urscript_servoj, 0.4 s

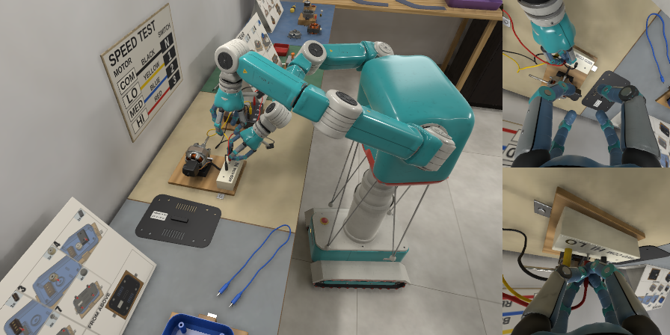R joints 112 7 -97 59 67 -54 29, 621 133 85, 71 18 -68, 25 84 48, 0, tips 0 -1 120, 7 0 123, 0 13 121, -11 0 122. L joints 118 36 -84 38 104 -102 -2, 622 201 263, 12 4 -99, -87 49 -9, 47, tips 0 30 123, 30 0 123, 0 -31 123, -30 0 123. Torso joints 305. Base. Camera 529 920 823, 2 -70 -71, -100 -3 -1
servoj([1.9607, 0.1146, -1.6947, 1.0381, 1.1759, -0.9424, 0.5068]) # right
rq_move(254) # right
set_thumb([0.000, -0.001, 0.120]) # right
set_index([0.007, 0.000, 0.123]) # right
set_middle([0.000, 0.013, 0.121]) # right
set_ring([-0.011, 0.000, 0.122]) # right
servoj([2.0522, 0.6200, -1.4612, 0.6561, 1.8113, -1.7833, -0.0309]) # left
rq_move(159) # left
set_thumb([0.000, 0.030, 0.123]) # left
set_index([0.030, 0.000, 0.123]) # left
set_middle([0.000, -0.031, 0.123]) # left
set_ring([-0.030, 0.000, 0.123]) # left
set_torso([0.305])
set_base([0.000, 0.000, 0.0000])

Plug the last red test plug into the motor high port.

servoj([1.9590, 0.1119, -1.6927, 1.0314, 1.1834, -0.9440, 0.4962]) # right
rq_move(255) # right
set_thumb([0.000, 0.015, 0.107]) # right
set_index([-0.024, 0.000, 0.097]) # right
set_middle([0.000, -0.014, 0.101]) # right
set_ring([0.017, 0.000, 0.101]) # right
servoj([2.0524, 0.6182, -1.4614, 0.6511, 1.8110, -1.7838, -0.0334]) # left
rq_move(160) # left
set_middle([0.000, -0.031, 0.124]) # left
